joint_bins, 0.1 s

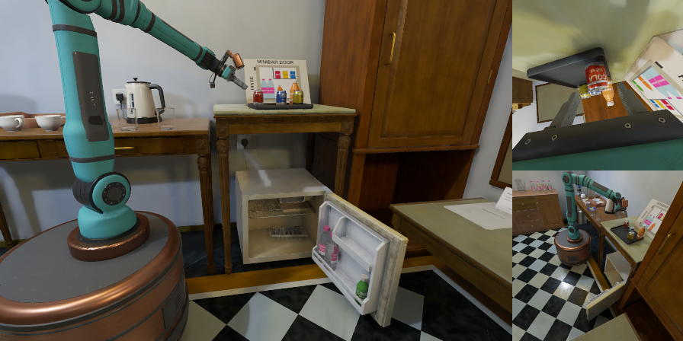R joints -22 -3 110 121 -47 -98, 742 130 984, 74 -37 -57, 45 89 0, 70. Base. Camera 18 -961 967, 56 77 -31, 81 -59 0

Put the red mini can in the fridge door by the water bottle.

128 128 128 128 128 128 162 128 128 128
